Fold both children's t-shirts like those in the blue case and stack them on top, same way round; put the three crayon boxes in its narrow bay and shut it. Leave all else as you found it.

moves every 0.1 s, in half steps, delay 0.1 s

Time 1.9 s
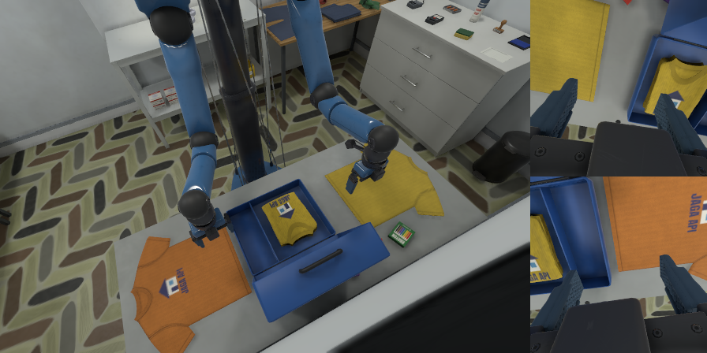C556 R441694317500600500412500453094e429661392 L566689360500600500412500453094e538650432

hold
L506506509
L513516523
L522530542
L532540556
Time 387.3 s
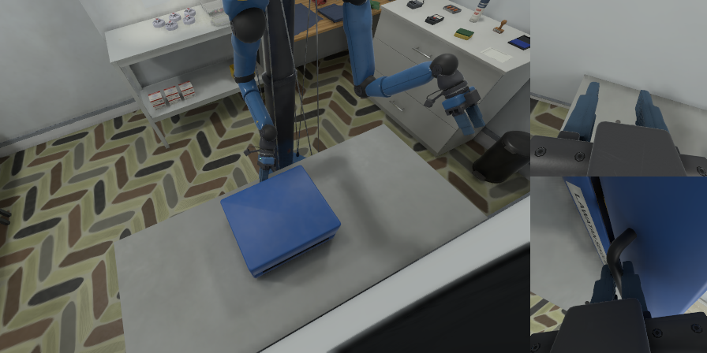C556 R475738393484570431534438429012e458672504 L657660390545557431416500445046e593678479

R501510503
R501510503
R501510503
R501510503
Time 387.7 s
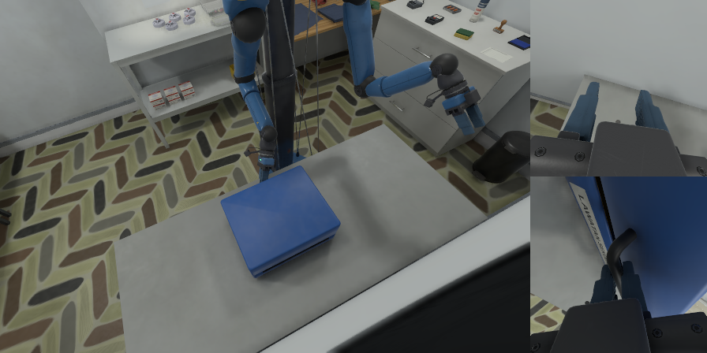C556 R475739393484570430534438430012e458672504 L657660390545557431416500445046e593678479

R501510503
R501510503
R501510503
hold
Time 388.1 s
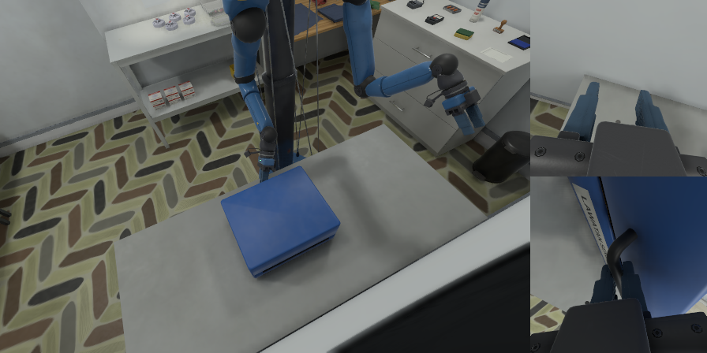C556 R475741393484570431534438429012e458672504 L657661390545557431416500445046e593678479

R500498500500500500500
hold
hold
hold
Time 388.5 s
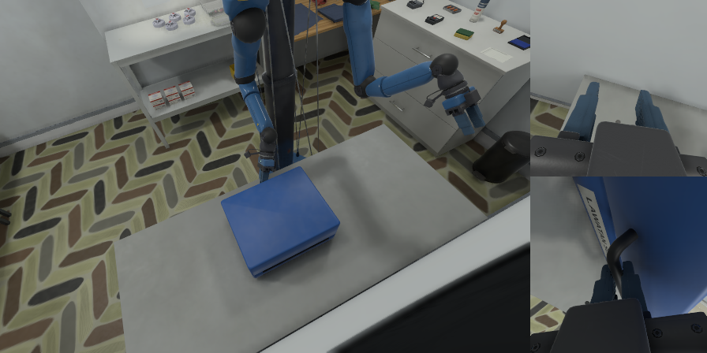C556 R475742393484571431535439429012e458672504 L657660390545557431416500445046e593678479

hold
hold
R500500500
hold
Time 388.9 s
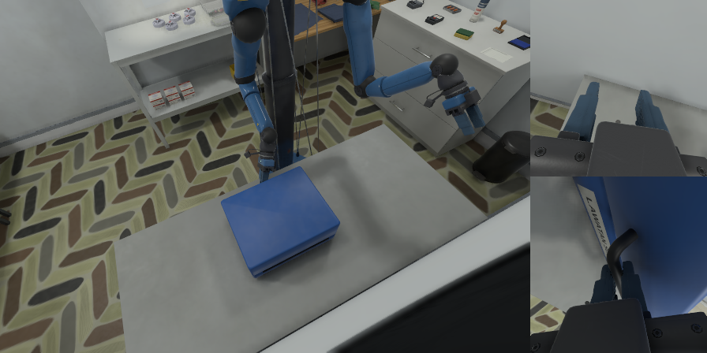C556 R475742393484571431535439429012e458672504 L657660390545557431416500445046e593678479

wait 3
R500498500500500500510
R500498500500500500509
hold
hold
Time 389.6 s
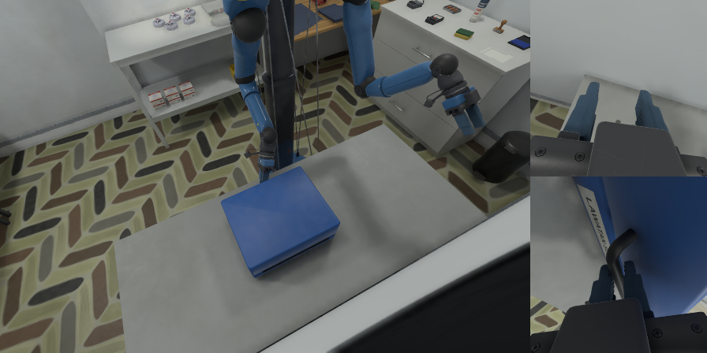C556 R475742393484571431535439429022e458672504 L657660390545557431416500445046e593678479

R499498504
R502492511501502498500
R503484517
R504476522498500499500
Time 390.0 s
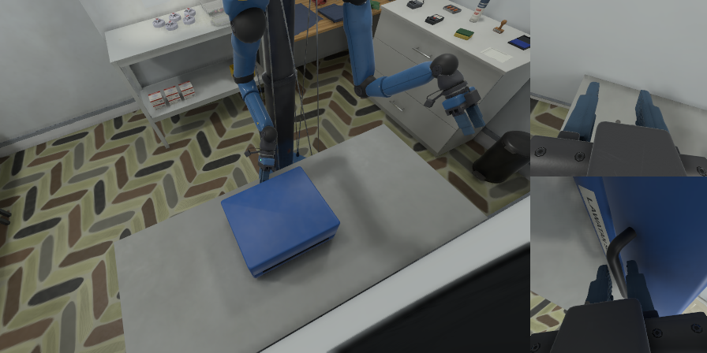C556 R476740395484571432534439428021e456671505 L657660390545557431416500445046e593678479

R506474526498500499507
R504480527
R501480527502500501526
R500468529503500502500 L500500500
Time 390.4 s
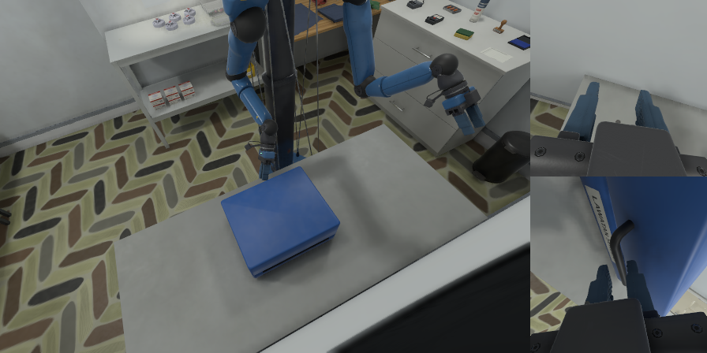C556 R476736400484571431534438429021e449668506 L657660390545557431416500445046e593678479

R498456525505502503540
R493450517508502506535
R492448512512502508540
R493446507512502508532
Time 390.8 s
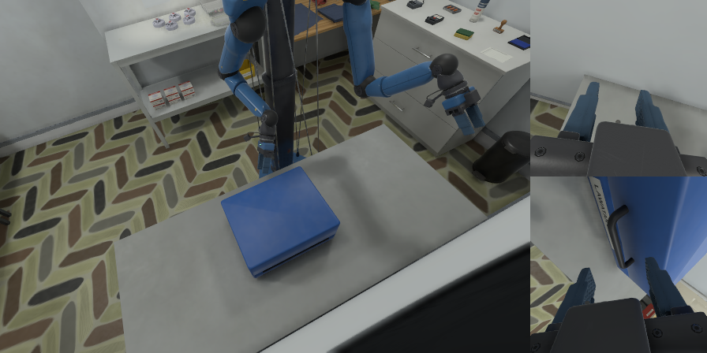C556 R475725405480574436535444425077e440664506 L657660390545557431416500445046e593678479

R493452503508502506500
R494464498505502503500
R496478499503500502500
R498490499502500501500
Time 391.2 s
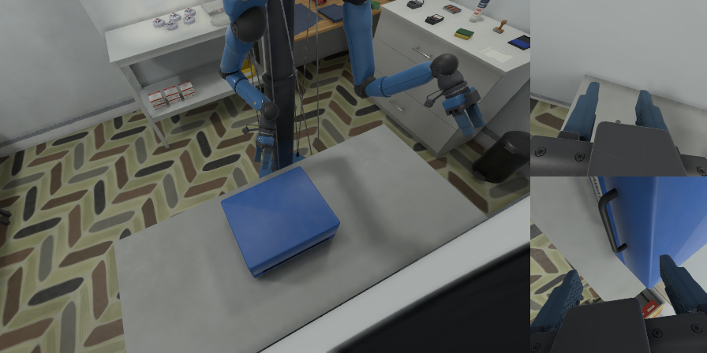C556 R474716406478577440536449422094e442665507 L657661390545557431416500445046e593678479

hold
hold
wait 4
R501500498
hold
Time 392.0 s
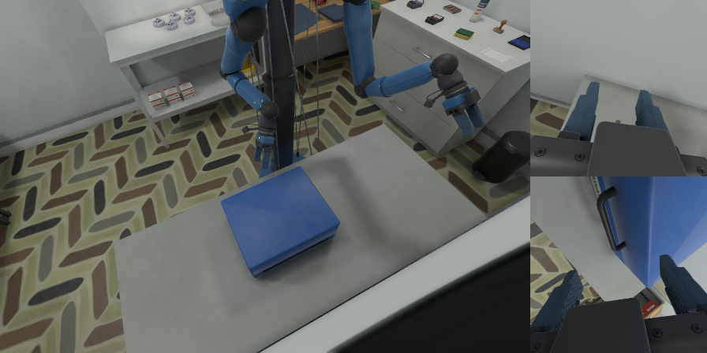C556 R474716405477577440536450422094e442665506 L657660390545557431416500445046e593678479

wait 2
L500500500500500500540
L500500500500500500540
L500500500500500500540
L500500500500500500540
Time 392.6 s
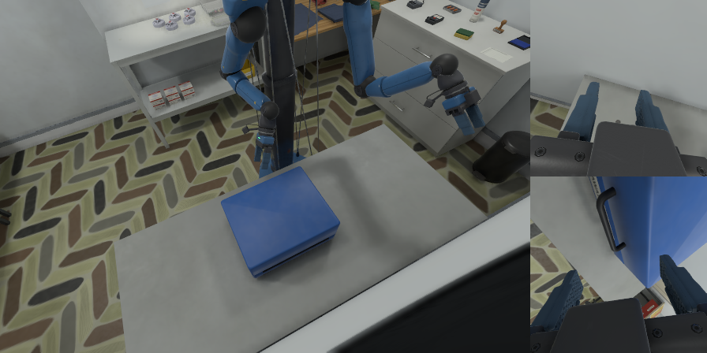C556 R474716405477577440536449422094e442665506 L657661390545557431416500445046e593678479

L500500500500500500536
hold
hold
hold
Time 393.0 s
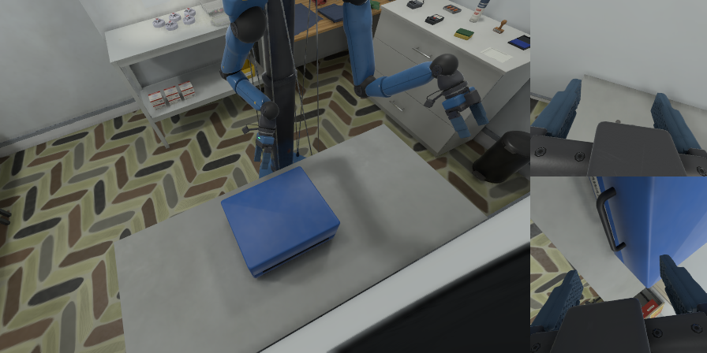C556 R474716405477577440536450422094e442665506 L657661390545557431416500445086e593678479

hold
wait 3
B496500500
B485500500
B470500500
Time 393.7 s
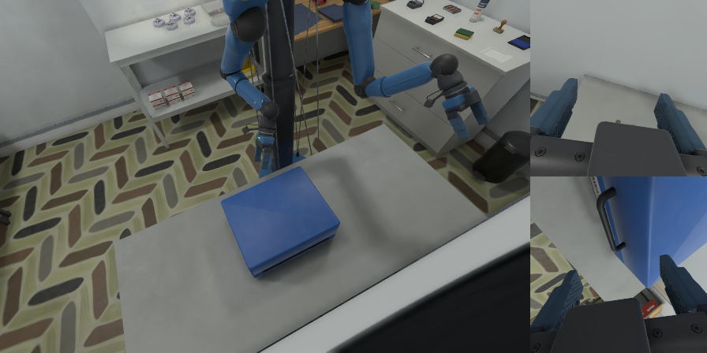C556 R474716405477577440536450422094e442665507 L657661390545557432416500445094e593678480

B456500500
B447500500
L492488516 B445500499
B449500499
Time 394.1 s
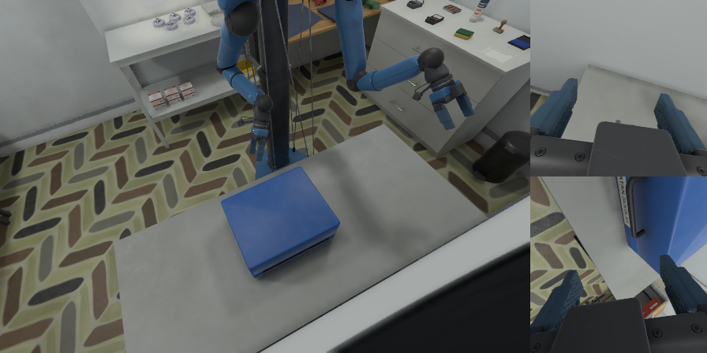C556 R464716424477577440536450422094e431665528 L647661409545557432416500445094e582678500

B458500500
B472500500
B488500500
hold
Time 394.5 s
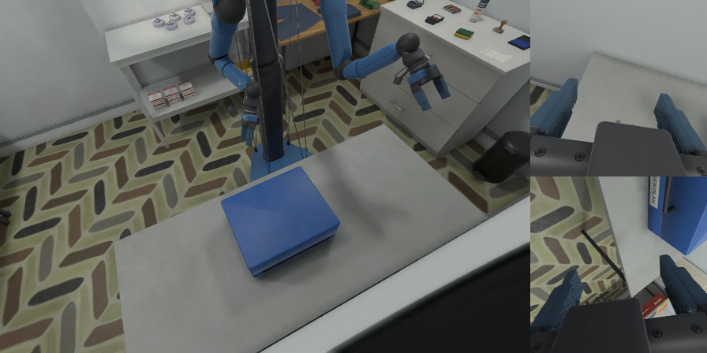C556 R456716439478576440536449422094e425665539 L639659425545557431416500445094e576678512

hold
hold
hold
hold
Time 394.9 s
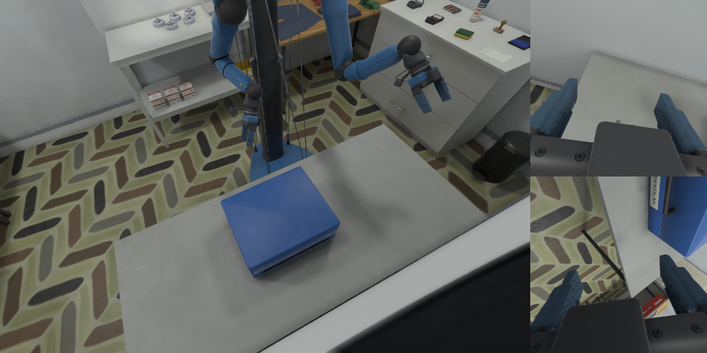C556 R457716437477577440536450421094e425665539 L640661422545558432416500445094e576678512

hold
hold
hold
hold
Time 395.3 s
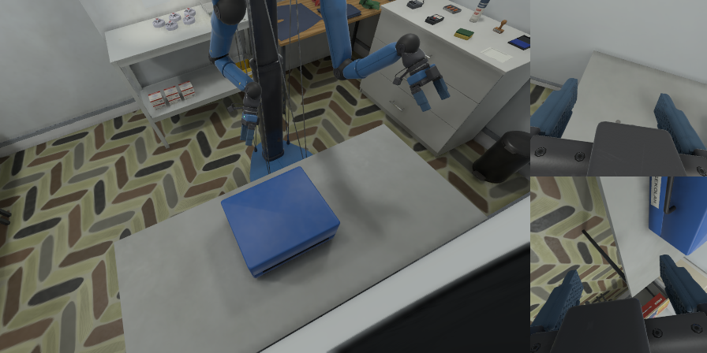C556 R456716439477577440536449422094e425665540 L639660424545557431416500445094e576678512

hold
hold
hold
hold
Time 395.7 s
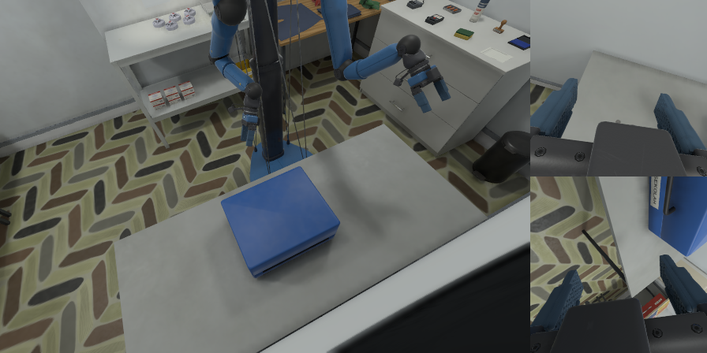C556 R457716438477577440536450422094e425665540 L640661423545557431416500445094e576678512

hold
hold
hold
hold
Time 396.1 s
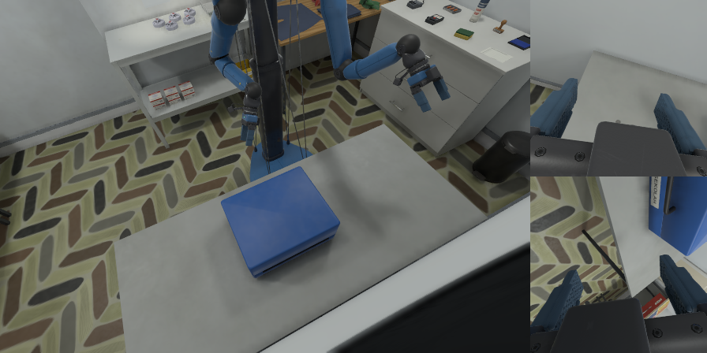C556 R456716438477577440536449422094e425665540 L639661423545557431416500445094e576678512

hold
hold
hold
hold
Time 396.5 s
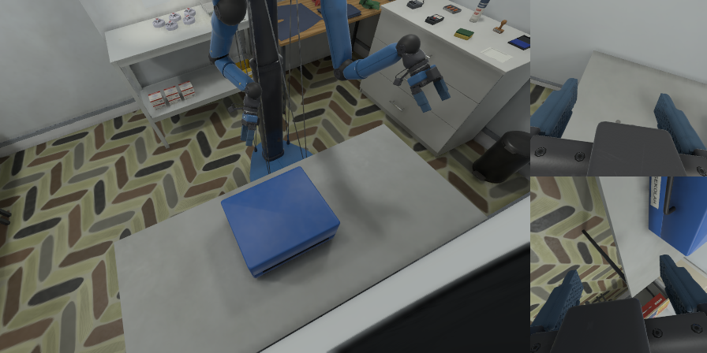C556 R456716438477577440536449422094e425665540 L639661423545557431416500445094e576678512

hold
hold
hold
hold
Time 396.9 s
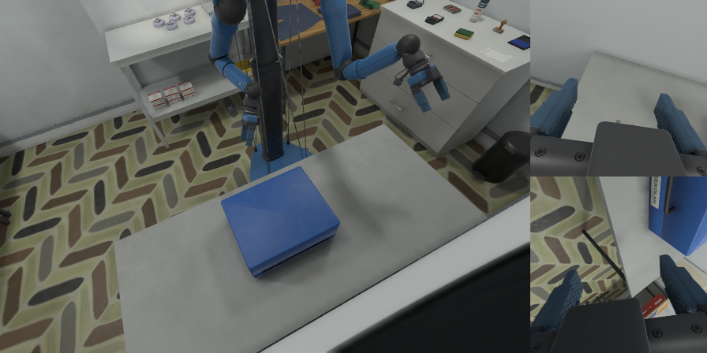C556 R456716438477577440536449422094e425665540 L639661423545557431416500445094e576678512

done
